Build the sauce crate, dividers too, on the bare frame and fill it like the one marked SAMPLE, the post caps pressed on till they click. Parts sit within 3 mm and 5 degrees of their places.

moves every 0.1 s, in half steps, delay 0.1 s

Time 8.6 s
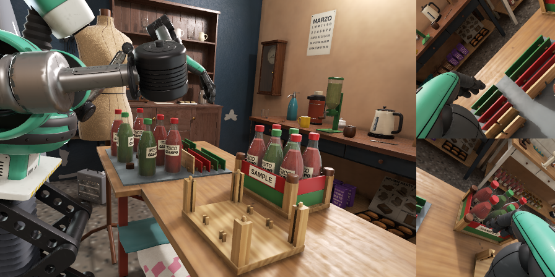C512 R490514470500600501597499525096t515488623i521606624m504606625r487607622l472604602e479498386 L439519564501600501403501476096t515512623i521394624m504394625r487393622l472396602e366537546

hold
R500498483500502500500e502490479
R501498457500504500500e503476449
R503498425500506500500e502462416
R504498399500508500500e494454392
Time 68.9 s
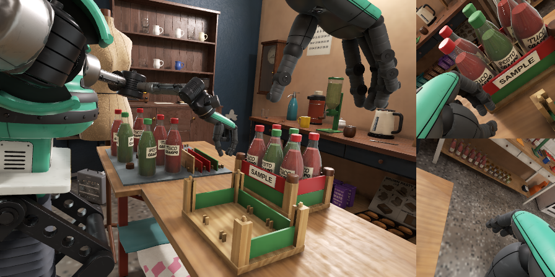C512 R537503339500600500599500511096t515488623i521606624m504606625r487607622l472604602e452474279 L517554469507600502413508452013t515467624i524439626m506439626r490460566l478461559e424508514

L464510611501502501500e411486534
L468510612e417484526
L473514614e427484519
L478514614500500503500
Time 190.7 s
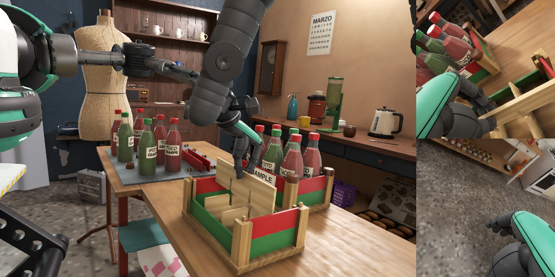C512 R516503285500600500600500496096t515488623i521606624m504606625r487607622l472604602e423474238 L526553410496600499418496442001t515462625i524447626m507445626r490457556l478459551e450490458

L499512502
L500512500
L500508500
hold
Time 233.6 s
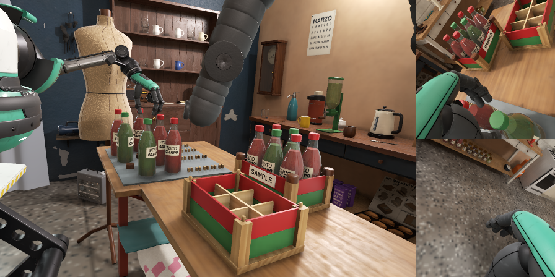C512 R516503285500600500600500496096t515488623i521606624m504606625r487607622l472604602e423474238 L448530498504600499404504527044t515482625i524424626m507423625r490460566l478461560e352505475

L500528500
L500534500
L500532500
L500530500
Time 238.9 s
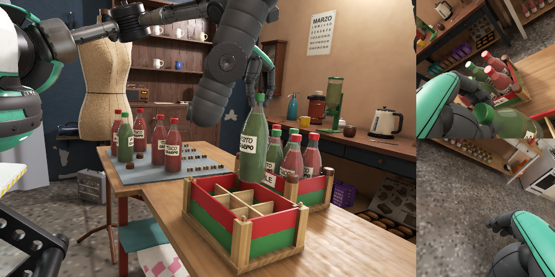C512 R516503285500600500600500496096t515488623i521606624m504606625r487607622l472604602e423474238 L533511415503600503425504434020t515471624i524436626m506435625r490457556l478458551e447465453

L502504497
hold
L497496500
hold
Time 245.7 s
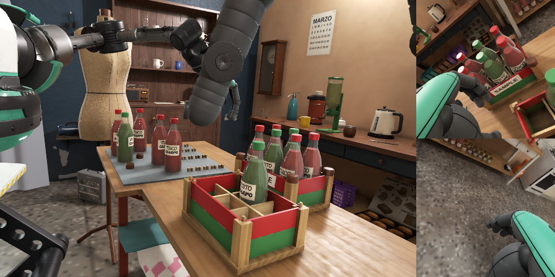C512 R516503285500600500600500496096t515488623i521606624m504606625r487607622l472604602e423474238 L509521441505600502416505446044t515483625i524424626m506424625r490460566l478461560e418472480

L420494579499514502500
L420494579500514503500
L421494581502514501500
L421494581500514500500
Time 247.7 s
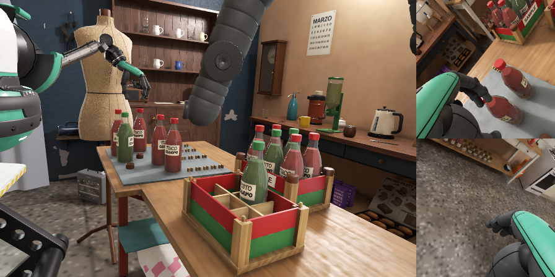C512 R516503285500600500600500496096t515488623i521606624m504606625r487607622l472604602e423474238 L427519524505600500400505495044t515483625i524424626m506424625r490460566l478461560e350510472

L439524561502510501500e505498504
L457544545500508503500
L477552525
L491544511502502501500
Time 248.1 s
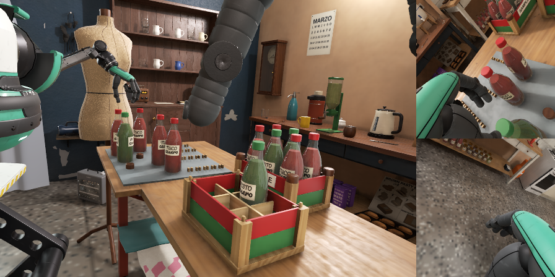C512 R515503285500600500600500496096t515488623i521606624m504606625r487607622l472604602e423474238 L418527534505600499400505501044t515483625i524424626m506424625r490460566l478461560e351510473

L499526502
hold
hold
hold
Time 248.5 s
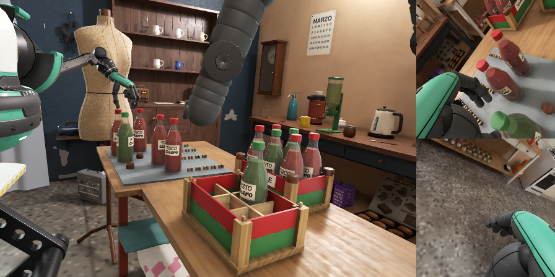C512 R516503285500600500600500496096t515488623i521606624m504606625r487607622l472604602e423474238 L418530534505600500400505501044t515483625i524424626m506424625r490460566l478461560e350511472

L497518498
L495538496
L497544498
L498540499
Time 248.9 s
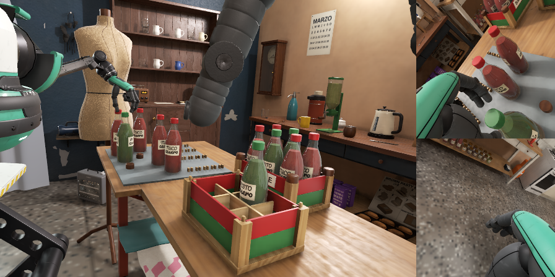C512 R516503285500600500600500496096t515488623i521606624m504606625r487607622l472604602e423474238 L417537534505600500400505501044t515483625i524424626m506424625r490460566l478461560e349512470

L500534500e499514494
L500528500
L500516500
L500506500
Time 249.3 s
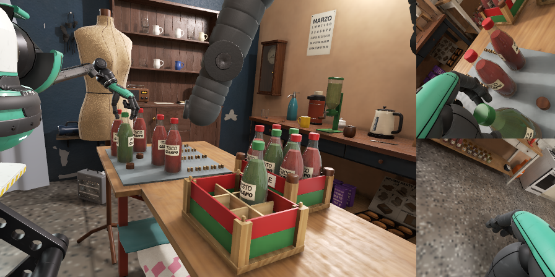C512 R516503285500600500600500496096t515488623i521606624m504606625r487607622l472604602e423474238 L417542534505600500400505501044t515483625i524424626m506424625r490460566l478461560e348515469

hold
Lt500496500i500503500m500503500
Lt500491500i500509500m500509500
Lt500487500i500513500m500512500
Lt500488500i500512500m500512500
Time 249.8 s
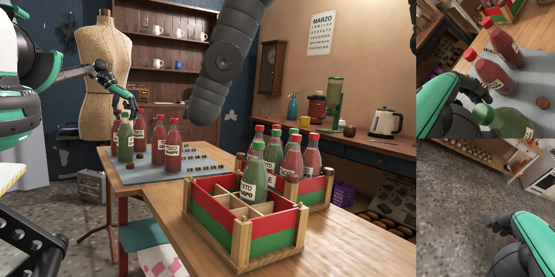C512 R516503285500600500600500496096t515488623i521606624m504606625r487607622l472604602e423474238 L417542534505600500400505501028t515475625i524432626m506431626r490460566l478461560e348515469

Lt501490497i499505498m500505498r500500499l501500499
Lt502478492i498509496m500510495r500500497l501500498
Lt504465484i497516494m500516492l501500497
Lt504464483i498518494m499518492r500500497
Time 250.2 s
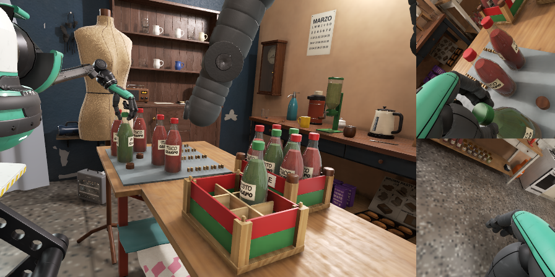C512 R516503285500600500600500496096t515488623i521606624m504606625r487607622l472604602e423474238 L417542534505600500400505501020t515470624i523436625m506434625r490460563l479460557e348515469

L500498500t504463483i498519493m499519491r500500497l501500498
Lt504464483l501500498
Lr500500497l500500498
Li496519493l500500498
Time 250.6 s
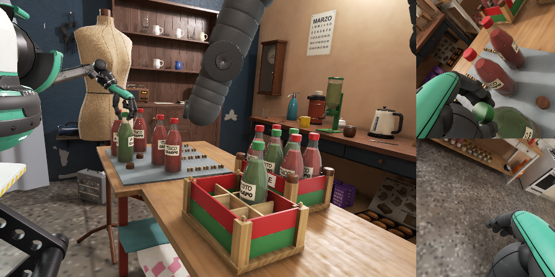C512 R516503285500600500600500496096t515488623i521606624m504606625r487607622l472604602e423474238 L417542534505600500400505501019t515469624i525436625m505434625r490460560l479460555e348515469

L501490498t504465484r500499497l500500498
L502482497
L506468492t504466484i497518493m500518492r500499498l500499498
L511454486500498500500
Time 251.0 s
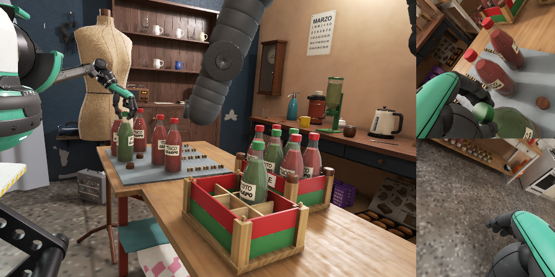C512 R516503285500600500600500496096t515488623i521606624m504606625r487607622l472604602e423474238 L417540533504600500400504501019t515470624i524436625m505434625r490459558l479460553e348514470

L522440472t504467486i497517494m500517493r500499499
L531438458500496500500
L543442442500494500500t504468486r500499499l500499499e495500496
L550450433500492500500t504469487m500516493r499499499e497502498
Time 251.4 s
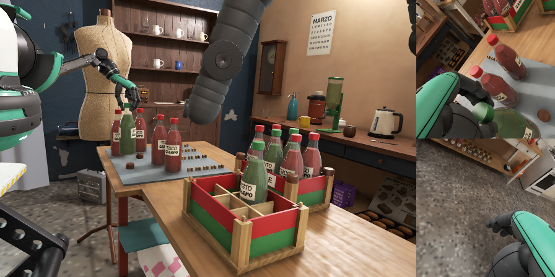C512 R516503285500600500600500496096t515488623i521606624m504606625r487607622l472604602e423474238 L423529526504600500400504498020t515470624i524436625m505434625r490459557l478459552e348513470

L559454425500492500500t503470487i498517494e497502498
L564460418498492499500i498516494r499499499e502500501
L567462415500492497500t503470488e502494504
L565464414498492499500e505490509
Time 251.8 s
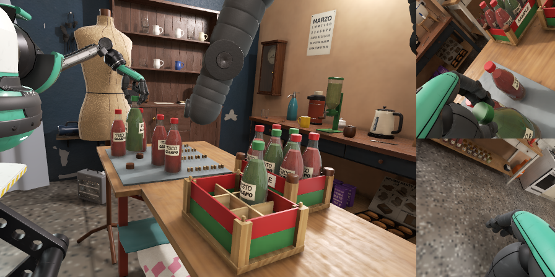C512 R516503285500600500600500496096t515488623i521606624m504606625r487607622l472604602e423474238 L438521507505600501400505491020t515470624i524436625m505434625r489457556l478458551e348512470

L565466414500492500500e515486517
L567464415500492500500e518480522
L567466415498490499500e529472528
L565468414498490499500e532470530
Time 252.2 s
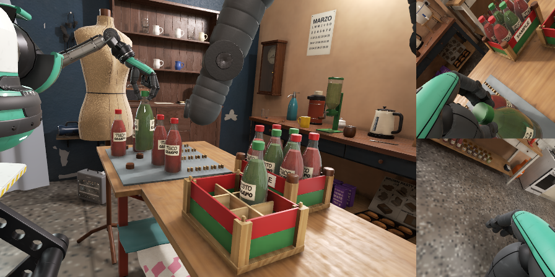C512 R516503285500600500600500496096t515488623i521606624m504606625r487607622l472604602e423474238 L449515492504600501401504486020t515470624i524436625m505435625r489457555l478458551e352508474

L565468414500490500500e540462534
L565472414500492500500e548458536
L566474412498492499500e558452536
L566478412498490499500
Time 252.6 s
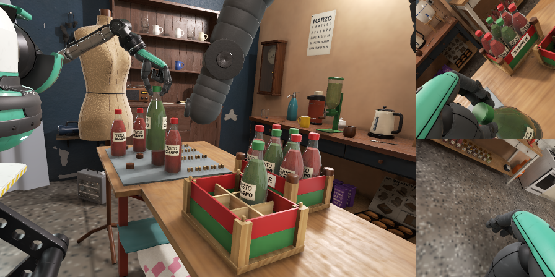C512 R516503285500600500600500496096t515488623i521606624m504606625r487607622l472604602e423474238 L465510472504600501402504479020t515470624i524436625m505435625r489457555l478458551e362499481

L568478414500490500500
L568480414501490498500
L568484411500492497500
L566486412498492499500e598434508
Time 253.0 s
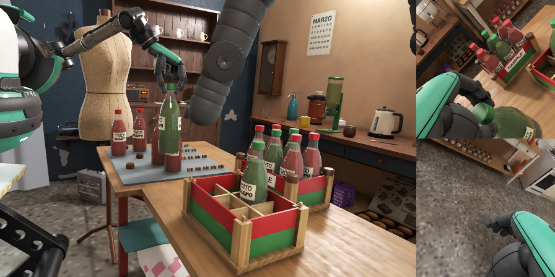C512 R516503285500600500600500496096t515488623i521606624m504606625r487607622l472604602e423474238 L477507456504600501404504473020t515470624i524436625m505435625r489457555l478458551e379487486

L566488412500490500500e601430501
L566490412501490498500e605432489
L566492412500490497500e609442478
L566492412498490499500e609446468
